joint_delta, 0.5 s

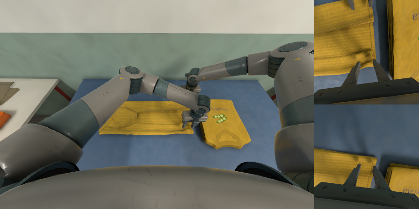R joints 91 33 -125 96 -94 56 -116, 597 -218 49, 0 0 -100, 1 -100 0, 46. L joints 74 -13 -107 91 74 -77 108, 395 -207 54, -1 0 -100, 1 -100 0, 48. Torso joints 802. Base. Head 0 56. Camera 128 -2 715, 56 0 -83, 0 -100 0

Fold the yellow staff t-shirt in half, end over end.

R499501500501499498500500 L495495498491496503497500 E501500
